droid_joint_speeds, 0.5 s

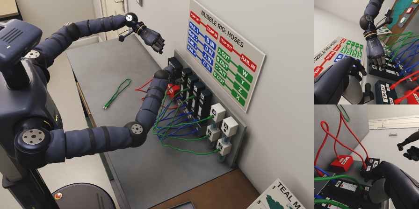R joints 75 1 -74 59 66 -39 -57, 699 155 253, 73 9 -68, -13 99 0, 11, tips 15 29 124, 15 65 126, 7 43 71, -10 40 64, -22 40 58. L joints 78 59 -68 79 126 -51 -83, 658 283 347, 56 -22 -80, -12 93 -34, 11, tips 17 -29 106, 18 -66 108, 7 -43 74, -10 -41 66, -21 -39 59. Torso joints 792. Base. Camera 273 -830 1157, 22 67 -71, 95 -31 0

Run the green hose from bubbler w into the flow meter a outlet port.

[-0.03, -0.01, 0.00, -0.03, 0.00, 0.03, -0.03, 0.93, -0.001, 0.002, 0.000, 0.001, -0.005, 0.000, -0.002, 0.002, 0.005, 0.000, 0.000, 0.004, 0.002, -0.002, 0.002, 0.00, 0.00, 0.00, 0.00, 0.00, 0.00, 0.00, 0.89, 0.000, 0.000, 0.000, 0.000, 0.000, 0.000, 0.000, 0.000, 0.000, 0.000, 0.000, 0.000, 0.000, 0.000, 0.000, 0.000, 0.000, 0.000, 0.000]
